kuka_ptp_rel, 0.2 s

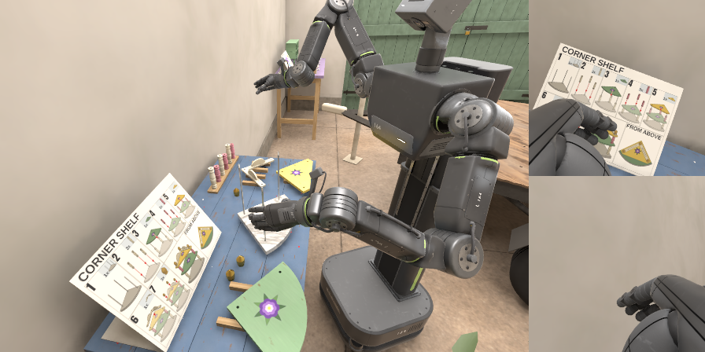R joints -7 141 -3 141 -133 78 23, 450 -415 446, 86 -20 -47, -19 -98 6, 81, tips 13 -10 103, 18 89 104, 3 90 105, -11 90 102, -24 88 86. L joints 28 31 -12 104 66 -65 47, 568 135 297, 0 -84 -54, -100 -4 6, 81, tips 13 10 103, 18 -89 104, 3 -89 105, -11 -90 102, -24 -88 86. Torso joints 736. Base. Camera 703 624 729, -21 -81 -55, -96 27 -4

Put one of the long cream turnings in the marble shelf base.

R: PTP_REL {A1 0.03, A2 0.12, A3 0.18, A4 0.15, A5 0.18, A6 0.15, A7 0.06}
L: PTP_REL {A1 -0.12, A2 0.10, A3 0.14, A4 0.06, A5 0.17, A6 0.02, A7 -0.09}
SET_base({forward -2.9, left -16.7, turn_left 1.75})
